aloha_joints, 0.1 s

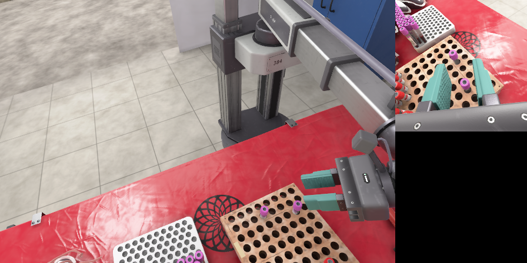R joints 13 158 158 -66 -106 -84, 663 -309 141, -47 -80 -39, -87 50 1, 32. Torso joints 482. Camera 817 -530 561, -67 14 -72, 34 93 -13
[0.229, 0.158, 0.158, -1.158, -1.847, -1.463, 0.34, 0.482]

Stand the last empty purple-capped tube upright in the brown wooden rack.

[0.231, 0.158, 0.158, -1.142, -1.843, -1.460, 0.34, 0.510]
